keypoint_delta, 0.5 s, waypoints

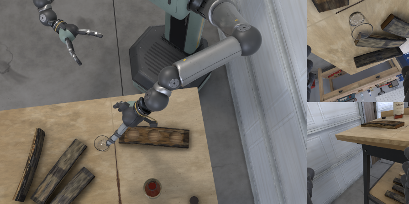R -295 1338 710, 79 7 -61, -62 11 -78, 126, tips 0 -75 145, 23 74 147, 0 74 147, -23 74 147. L -147 1197 327, -63 77 -15, -21 -34 -92, 126, tips 0 76 145, 23 -74 147, 0 -74 147, -23 -74 147. Camera 1376, -1 95 33, 100 1 0

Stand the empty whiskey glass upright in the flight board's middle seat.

R500500500 L489517498439456557559540426
